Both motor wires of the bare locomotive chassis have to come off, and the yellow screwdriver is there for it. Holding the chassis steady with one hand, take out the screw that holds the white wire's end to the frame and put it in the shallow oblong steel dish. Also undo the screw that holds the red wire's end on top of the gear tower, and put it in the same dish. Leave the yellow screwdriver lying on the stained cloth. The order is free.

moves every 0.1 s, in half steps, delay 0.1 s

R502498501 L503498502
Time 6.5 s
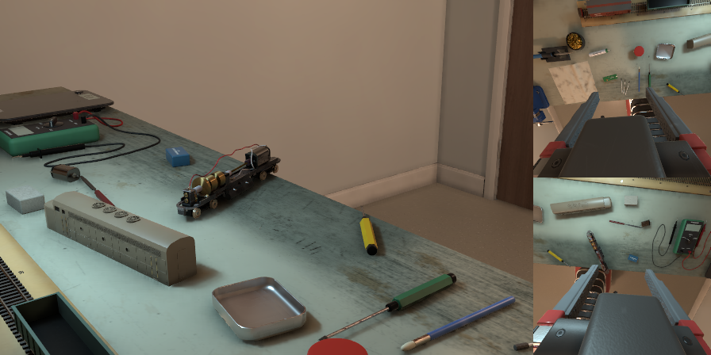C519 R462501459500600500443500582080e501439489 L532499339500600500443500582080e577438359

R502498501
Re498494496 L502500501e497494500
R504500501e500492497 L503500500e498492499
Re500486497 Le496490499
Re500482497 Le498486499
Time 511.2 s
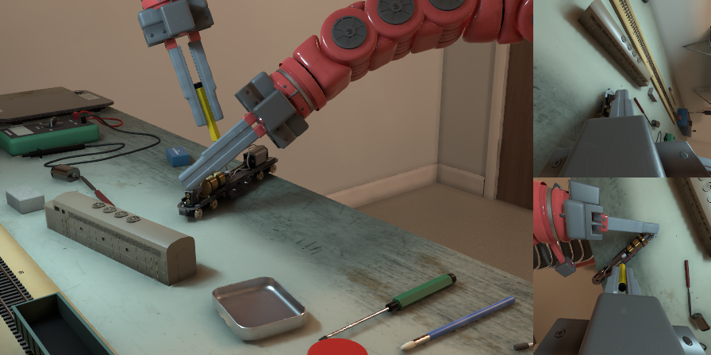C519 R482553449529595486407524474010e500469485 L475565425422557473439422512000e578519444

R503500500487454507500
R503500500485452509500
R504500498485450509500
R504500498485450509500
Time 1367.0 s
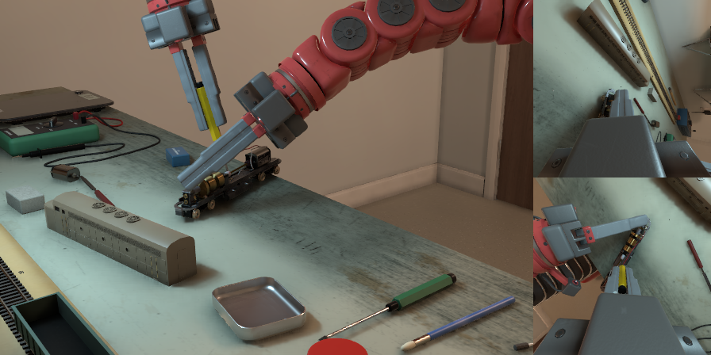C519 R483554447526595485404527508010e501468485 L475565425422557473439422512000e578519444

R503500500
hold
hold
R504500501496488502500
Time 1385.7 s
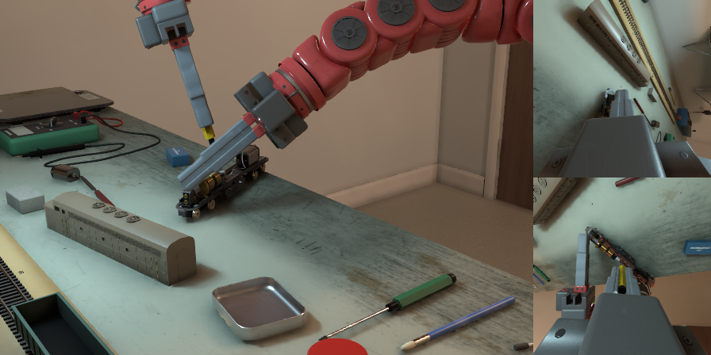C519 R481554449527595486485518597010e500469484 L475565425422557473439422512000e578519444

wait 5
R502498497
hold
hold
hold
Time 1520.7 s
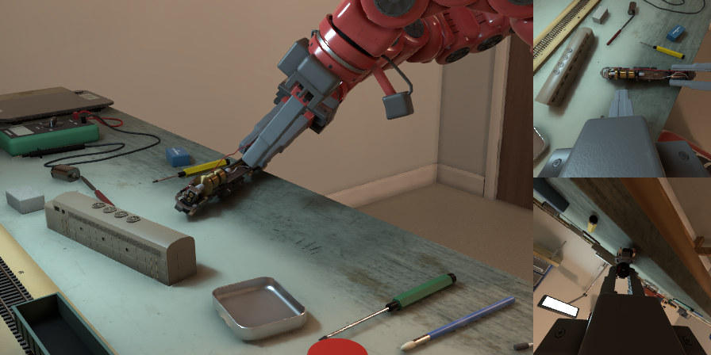C519 R494566456440537429577550460018e576538533 L494559428440577523534499594000e580527407

R504494498
R504494498498500503500
hold
hold
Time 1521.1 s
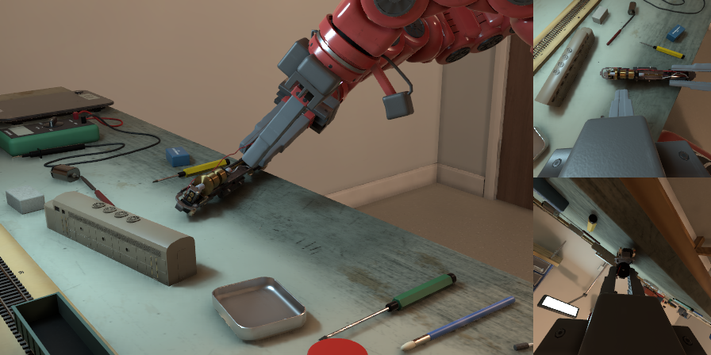C519 R494566456440537429577550460018e576538533 L494559428440577523534499594000e580527407

hold
R503496500504500511500
R504496498510500520500
R505496497513500528500
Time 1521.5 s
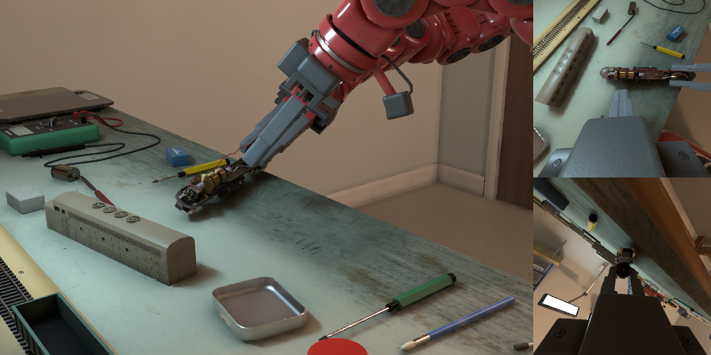C519 R494566456439536429576551460018e576538533 L494559428440577523534499594000e580527407

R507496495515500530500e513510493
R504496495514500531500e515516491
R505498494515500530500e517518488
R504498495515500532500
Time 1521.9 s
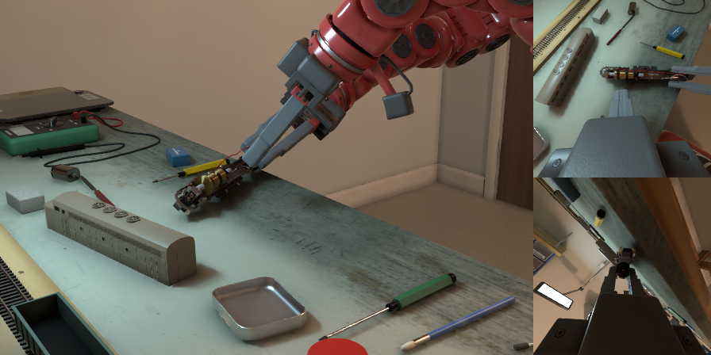C519 R494566455434532432567566465018e579540532 L494559428440577523534499594000e580527407

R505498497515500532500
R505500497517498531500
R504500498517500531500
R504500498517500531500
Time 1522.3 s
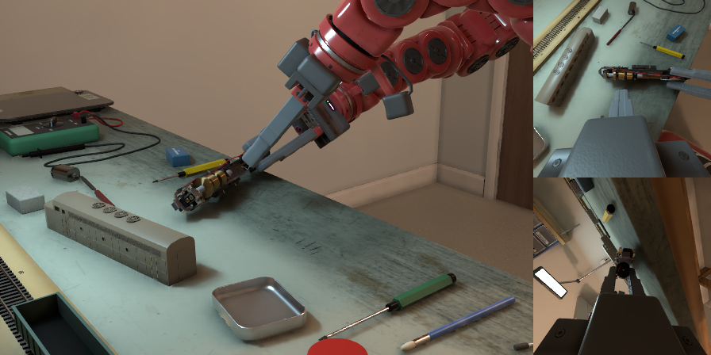C519 R494567455429526435554579472018e582543530 L494559428440577523534499594000e580527407

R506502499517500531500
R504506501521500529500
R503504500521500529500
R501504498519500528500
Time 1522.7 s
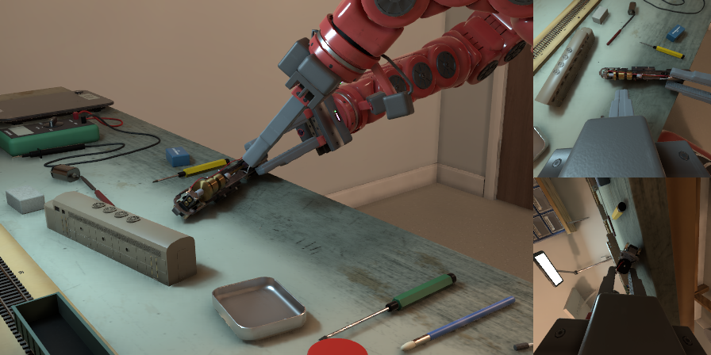C519 R495567454425520437540590480022e585547528 L494559428440577523534499594000e580527407

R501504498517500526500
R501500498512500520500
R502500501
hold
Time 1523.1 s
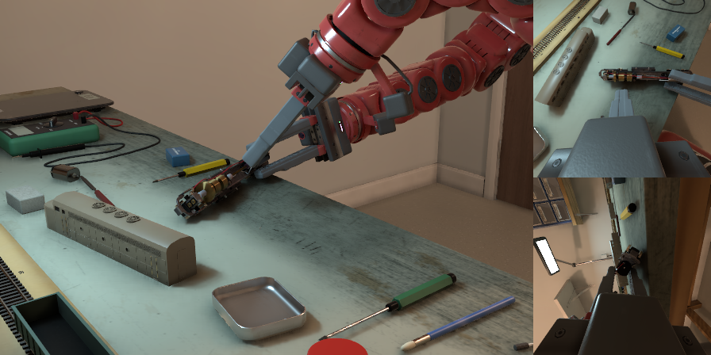C519 R495568454422514439526596490023e586549527 L494559428440577523534499594000e580527407

hold
hold
hold
hold
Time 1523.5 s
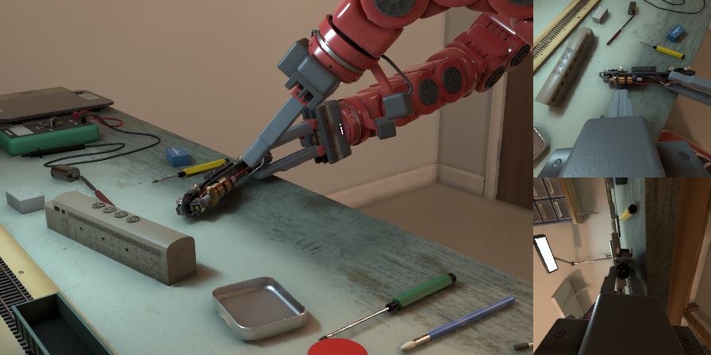C519 R495569454422515439525596491019e587549527 L494559428440577523534499594000e580527407

hold
R502494501
hold
hold
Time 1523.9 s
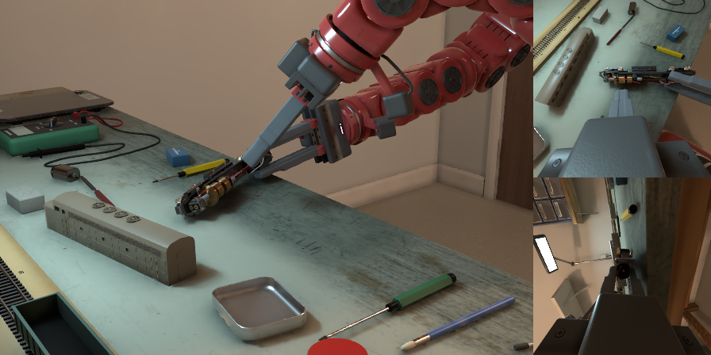C519 R495568454422515439525596491019e587549527 L494559428440577523534499594000e580527407

hold
hold
hold
hold
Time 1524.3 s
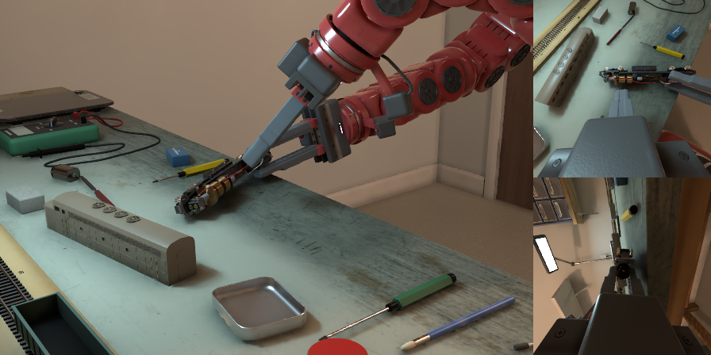C519 R495568455422515439525596491019e587549527 L494559428440577523534499594000e580527407

hold
hold
hold
hold
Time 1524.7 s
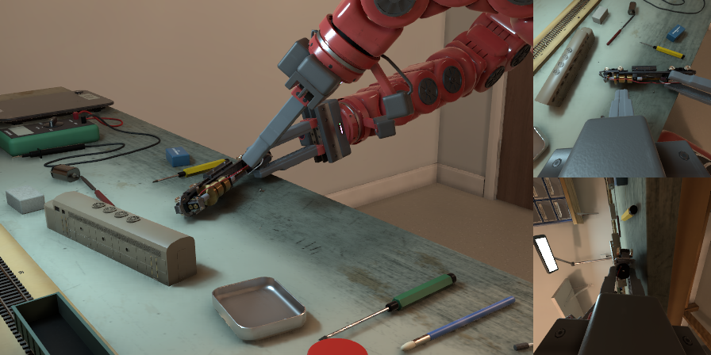C519 R495568455422515439525596491019e587549527 L494559428440577523534499594000e580527407

hold
hold
hold
hold
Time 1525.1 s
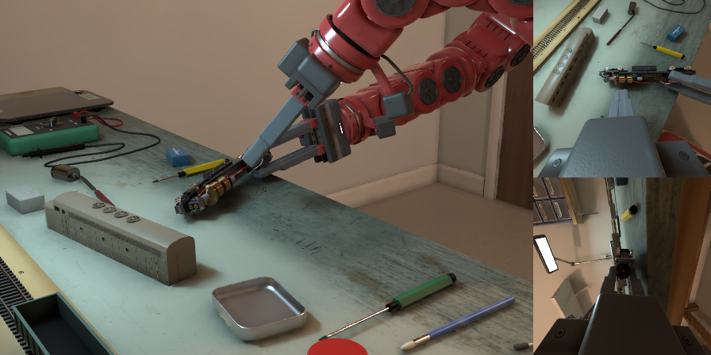C519 R495568455422515439525596491019e587549527 L494559428440577523534499594000e580527407

hold
hold
hold
hold
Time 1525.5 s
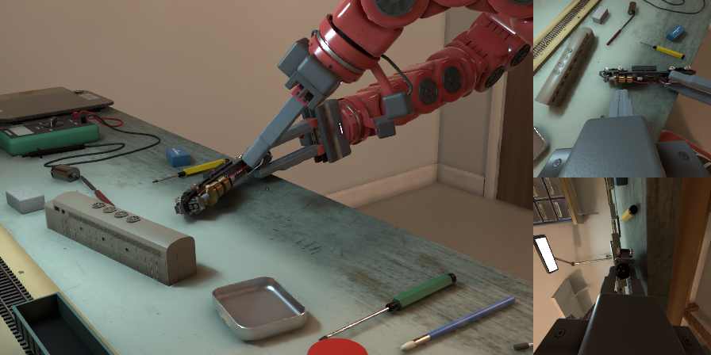C519 R495568455422515439525596491019e587549527 L494559428440577523534499594000e580527407

hold
hold
hold
hold
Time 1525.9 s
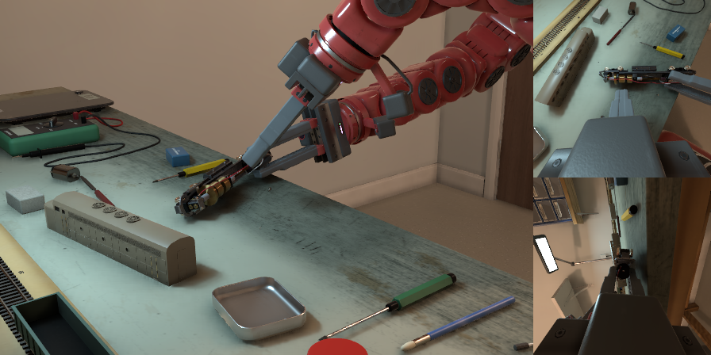C519 R495568455422515439525596491019e587549527 L494559428440577523534499594000e580527407

hold
hold
hold
hold
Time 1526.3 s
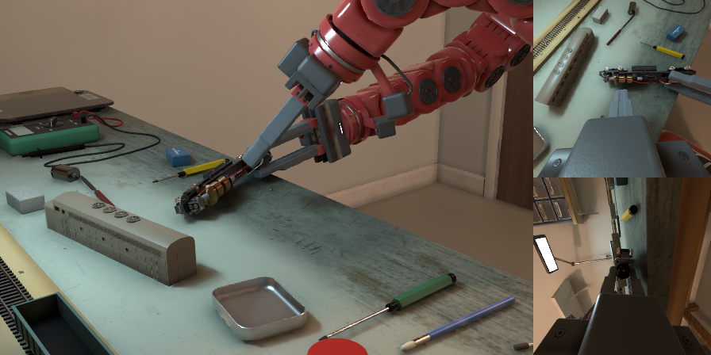C519 R495568455422515439525596491019e587549527 L494559428440577523534499594000e580527407

hold
hold
hold
hold
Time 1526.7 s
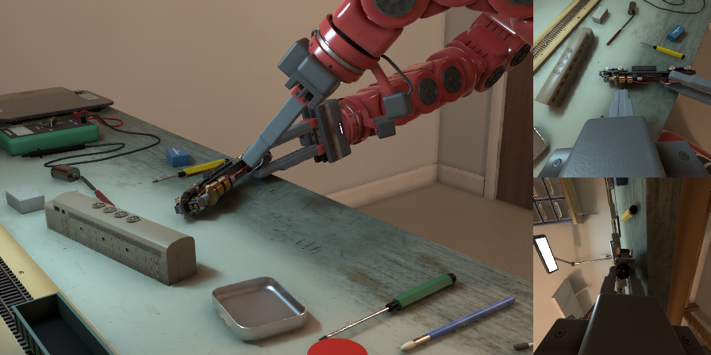C519 R495568455422515439525596491019e587549527 L494559428440577523534499594000e580527407

hold
hold
R503496500504500511500
R503498500511498519500
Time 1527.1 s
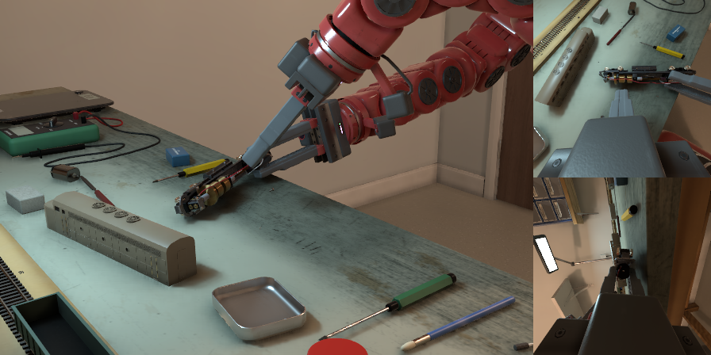C519 R494568455422515439525596491019e587549527 L494559428440577523534499594000e580527407

R503500500515498527500
R503498500515498530500
R503498500517498531500
R503498500518498529500
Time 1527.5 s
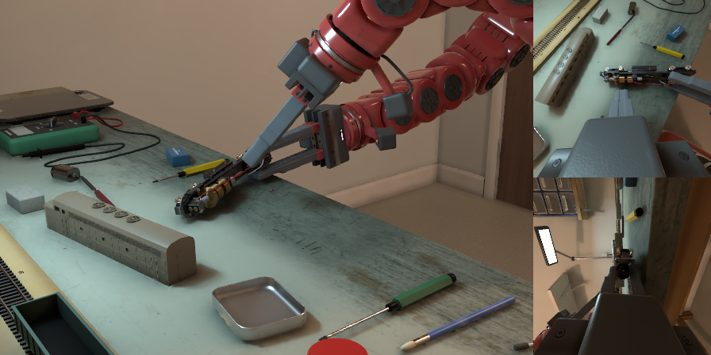C519 R494569455421510439514599498019e586551527 L494559428440577523534499594000e580527407

R502496501518498529500
R503496500516498528500
R503492500516498528500
R503494500518498529500
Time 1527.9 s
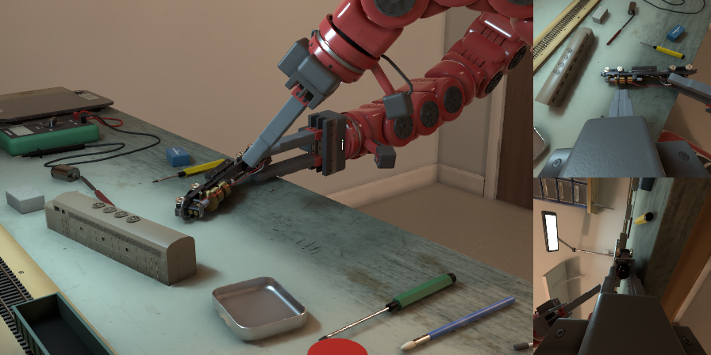C519 R494569455421503439498600509019e586552527 L494559428440577523534499594000e580527407

R502494501519498528500
R502492501519498528500
R500492503519498528500
R502492501519498528500
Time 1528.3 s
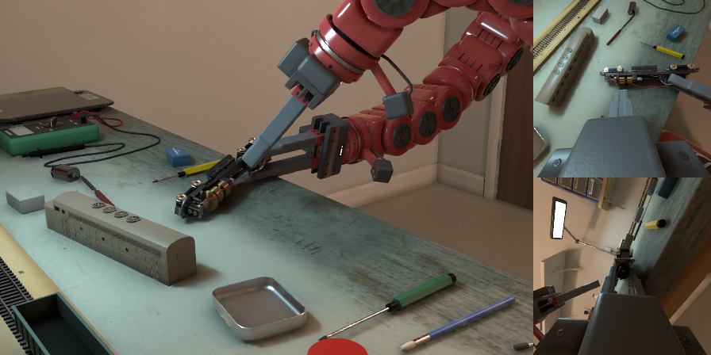C519 R494568455422498438482597519019e585553527 L494559428440577523534499594000e580527407

R500492500518496529500
R500490500516496528500
hold
R502496501
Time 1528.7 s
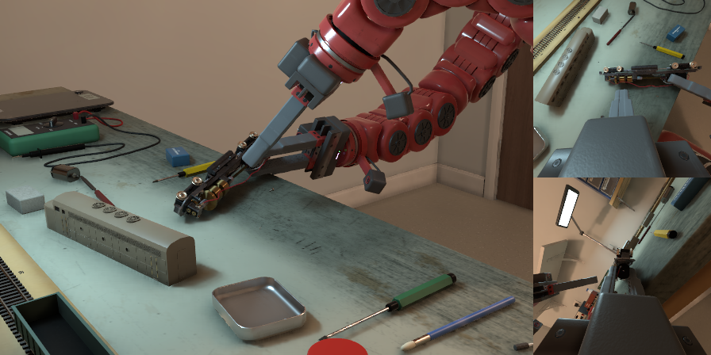C519 R494568455424493436467590529019e583554528 L494559428440577523534499594000e580527407

R503494500501500506500
hold
hold
hold
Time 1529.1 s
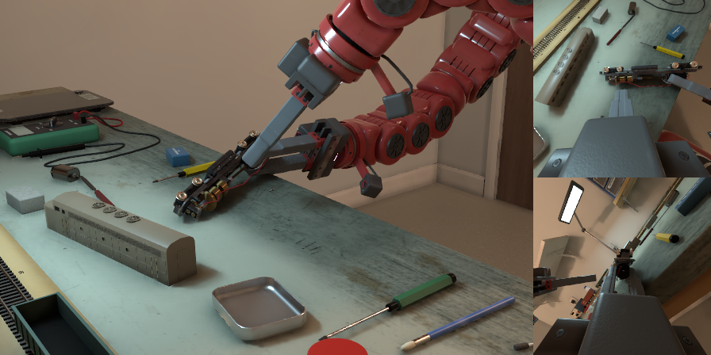C519 R494568455424492435464588532019e582554528 L494559428440577523534499594000e580527407

R502494501503498510500
R502494501509498517500
R502494501514496524500
R500494500515498527500
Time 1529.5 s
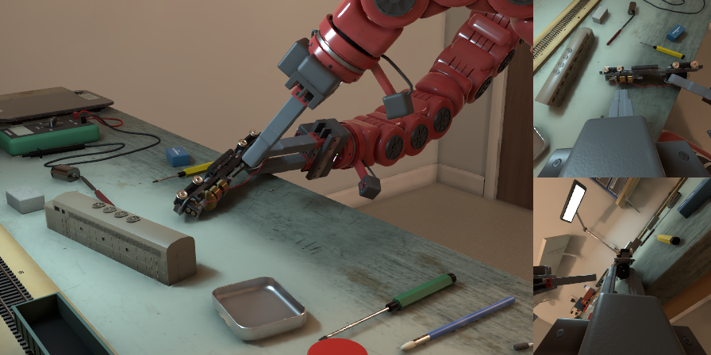C519 R494567455425490435460586533019e582554528 L494559428440577523534499594000e580527407

R499494502515496527500
R499494502515496527500
R499494502515496527500
R500492500515496527500
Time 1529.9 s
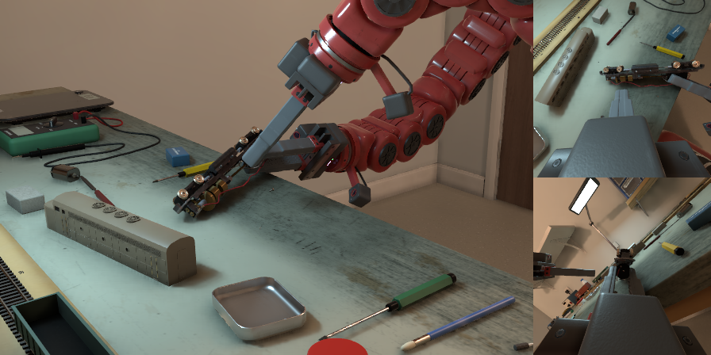C519 R494567455428486432448576539019e579555529 L494559428440577523534499594000e580527407

R500494500510498520500
R502498501
hold
hold
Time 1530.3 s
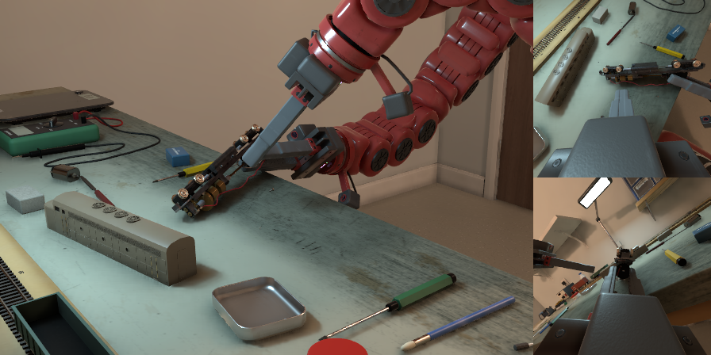C519 R493567455431483430439566543019e577555529 L494559428440577523534499594000e580527407

R502494501503498510500
R500494503508498516500
R499494502510496523500
R500496500511496524500
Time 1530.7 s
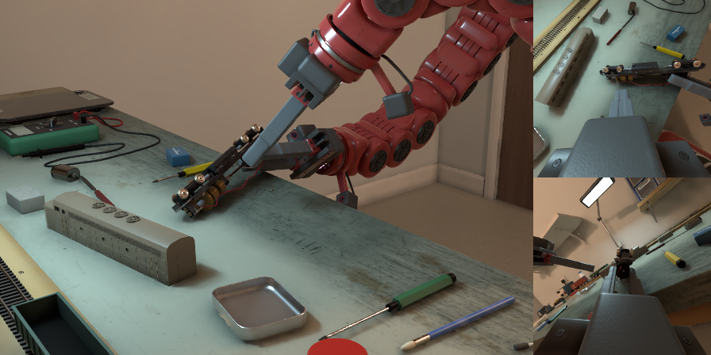C519 R493567456432481429436563544019e576556529 L494559428440577523534499594000e580527407

R499498502512496527500
R499498502512496527500
R500496500512496527500
R499496502512498527500
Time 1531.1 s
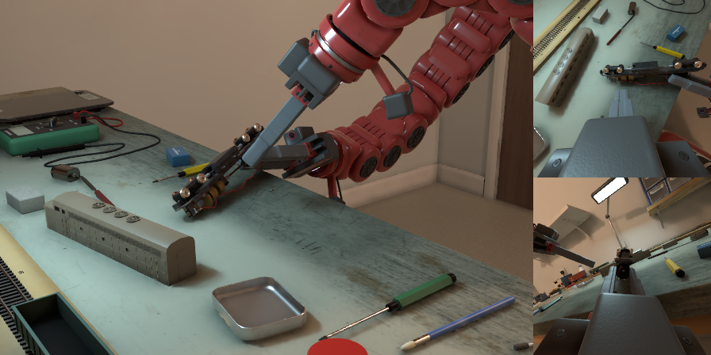C519 R493567456437478426427550547019e573556528 L494559428440577523534499594000e580527407

R499496502510496526500
R497496500510496526500
R500498500511496524500
R499500502511496524500
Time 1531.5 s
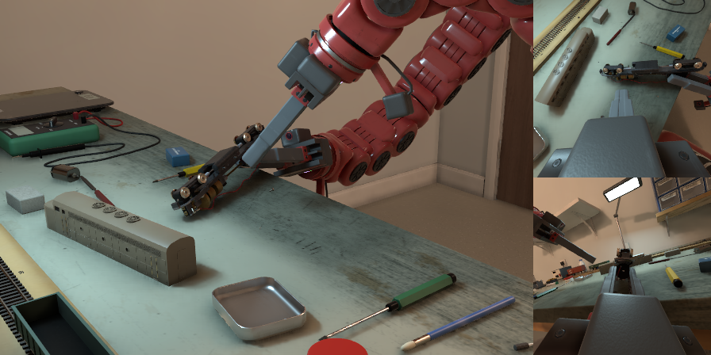C519 R492567456442475422420536548019e569556528 L494559428440577523534499594000e580527407

R499500502508498519500
hold
hold
hold
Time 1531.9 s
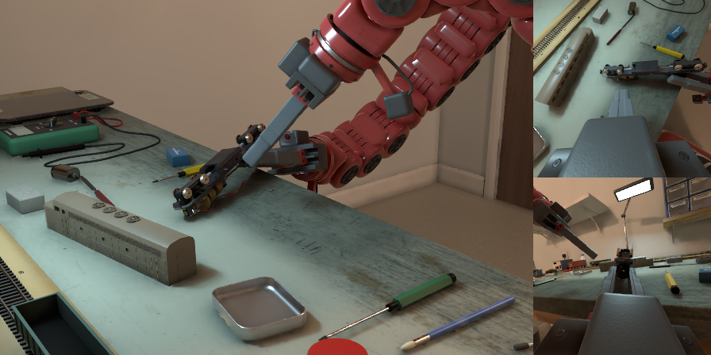C519 R492567456446473420416524548019e566557527 L494559428440577523534499594000e580527407

hold
L476498504502502507500
L449496510505504517500
L417494519509506527500
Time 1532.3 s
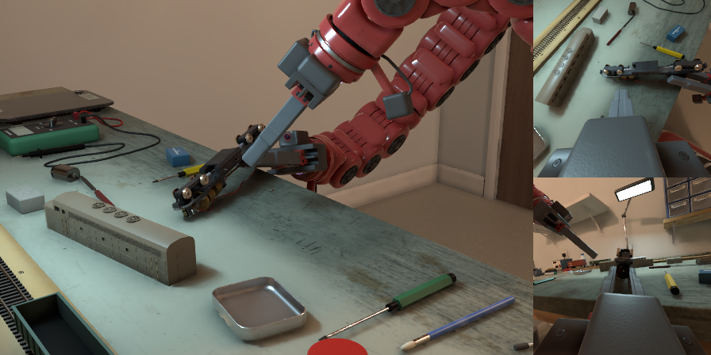C519 R492567456446473420416523549019e566557527 L493559428439576523535499594000e580527407

L396490523513506535500
L386492525515506540500
L385492527516506541500
L397500524515506540500
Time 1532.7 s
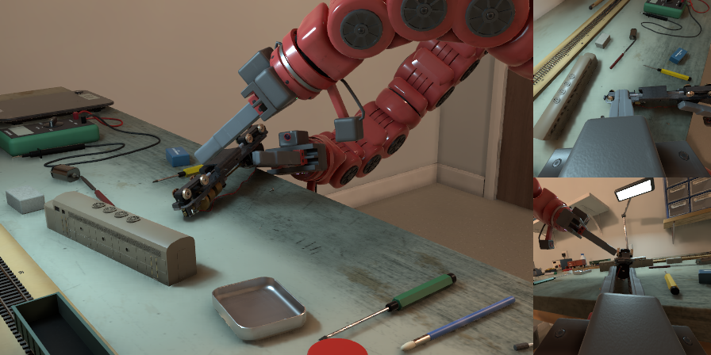C519 R492567456446473420416523549019e566557527 L478559432429564530538499592000e574529410

L417510521513504535500
L443520514509502527500
L461520510507500523500
L479516507
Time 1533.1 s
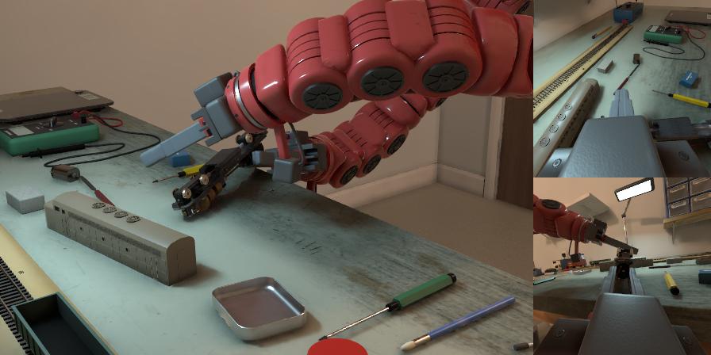C519 R492567456446473420416523549019e566557527 L463560435420547537542499591000e568531414

hold
hold
hold
hold
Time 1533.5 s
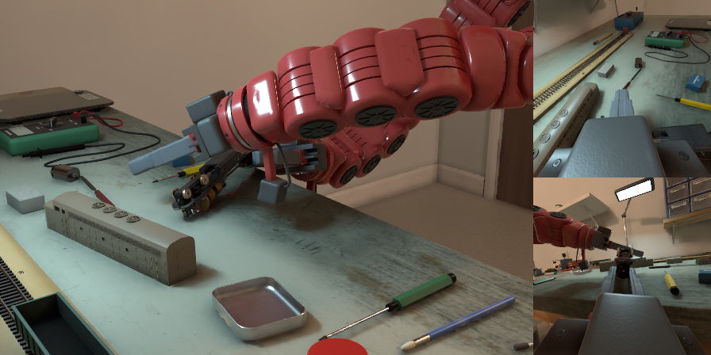C519 R492567456446473420416523549019e566557527 L460563436417541538542500591000e567533415

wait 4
L500496500
hold
hold
hold
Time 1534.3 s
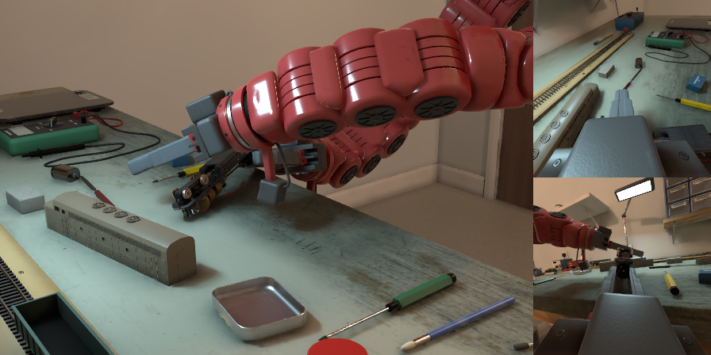C519 R492567456446473420416523549019e566557527 L460563436417541538542500591000e566533415

R499498502
R498500503
R497500508
R493500512
R492500517
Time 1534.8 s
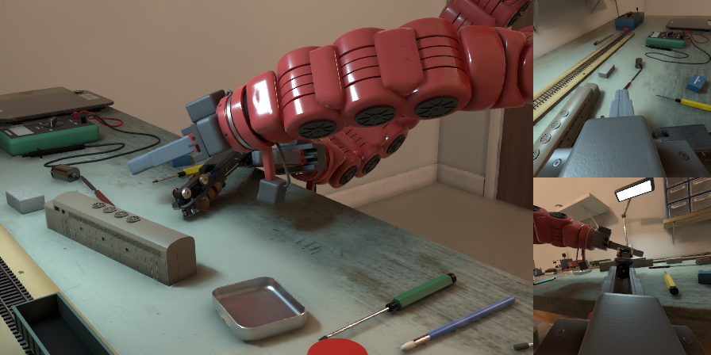C519 R492567457447473420416523548019e566557527 L460563436417541538542500591000e566533415

R491500518
hold
R495500509
hold
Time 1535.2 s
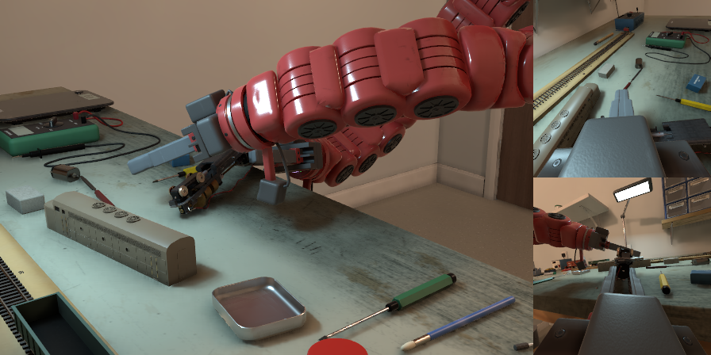C519 R491568459446473420416523549019e565556527 L460562436417541538542500591000e566533415

L503498500
hold
hold
hold
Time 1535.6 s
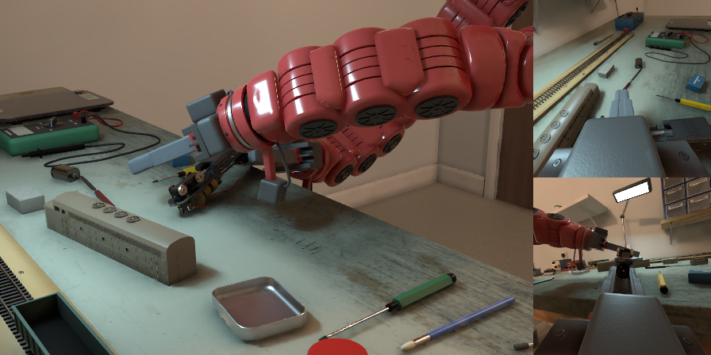C519 R491568459446473420416523549019e565556527 L460562436417541538542500591000e566533415

R509498502499506502500
R517498501500512503500
R526496500502518504500
R530494501503520505500
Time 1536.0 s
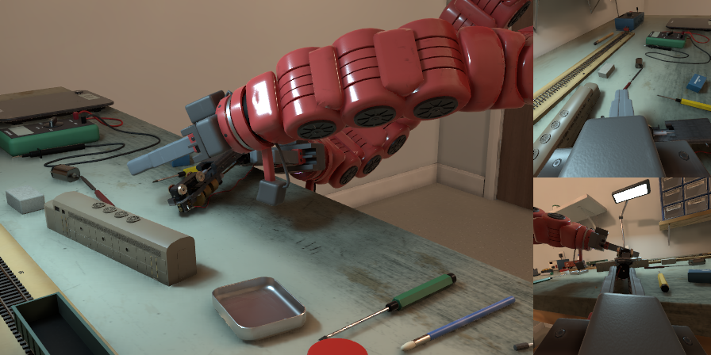C519 R492568459444472422417523552019e567557528 L460563436417541538542500591000e566533415

R533492500503520505500
R533492500502520507500
R533492500502520507500
R528490499504518508500
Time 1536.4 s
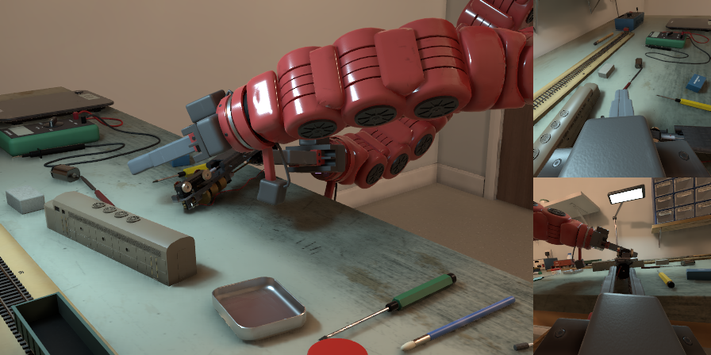C519 R497567459435473429424519562019e577558528 L460563436417541538542500591000e567533415

R519492502509512515500
R510490503514504521500
R502494504519498528500
R499496502522494527500
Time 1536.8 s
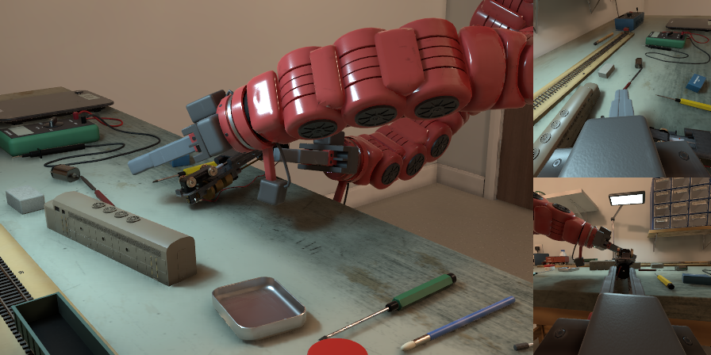C519 R499567460433472431427510568019e583559526 L460563436417541538542500591000e567533415

R499496502522494527500
R499494502522494527500
R499494502522496530500
R499494502522496530500
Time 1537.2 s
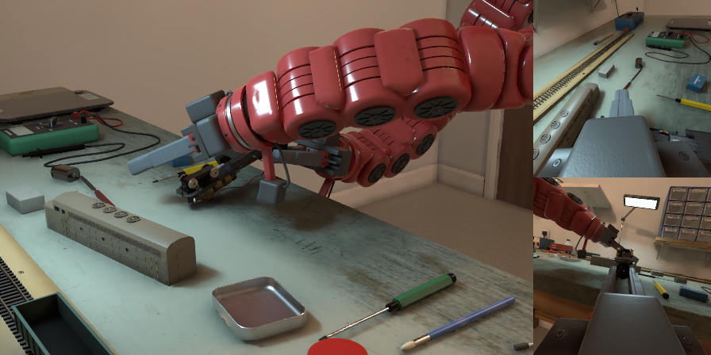C519 R499567460440472425424489565019e578558529 L460563436417541538542500591000e567533415

R499496502523496529500
R500494503523496529500
R500494503523494529500
R500494503523494529500
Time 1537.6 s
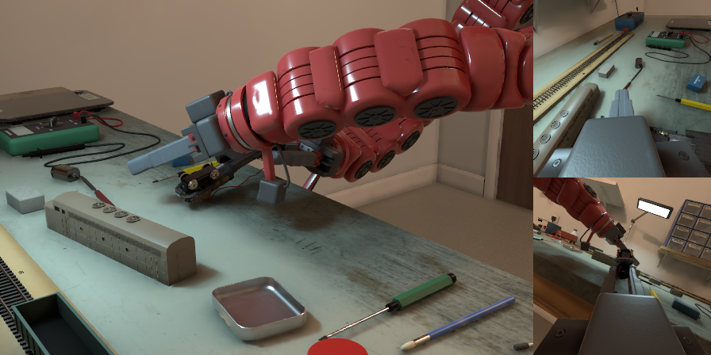C519 R498567460446474420426469560019e574557530 L460563436417541538542500591000e567533415

R499494502522494527500
R499496502522496527500
R499494502514498521500
hold
